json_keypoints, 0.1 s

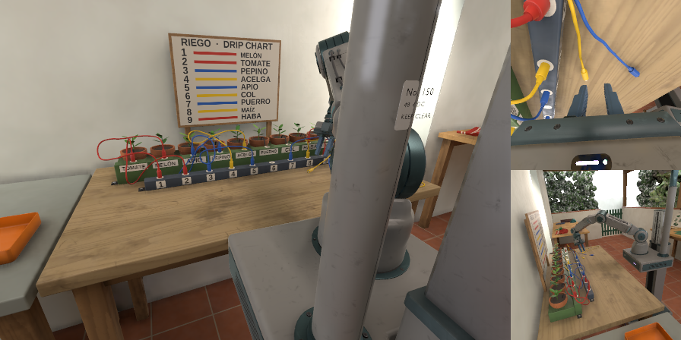R 563 -250 78, -24 42 -87, -88 -48 1, 26. Base. Camera -228 299 367, 88 -30 -36, -32 -95 1
{"arm": {"points": [591.6, -300.4, 183.0, 583.7, -238.6, 77.9, 543.0, -260.8, 78.1]}, "base": [0.0, 0.0, 0.000]}

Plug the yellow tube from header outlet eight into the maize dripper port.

{"arm": {"points": [588.4, -281.4, 162.9, 589.7, -219.0, 57.7, 546.2, -234.9, 58.0]}, "base": [-0.1, 0.0, 0.000]}
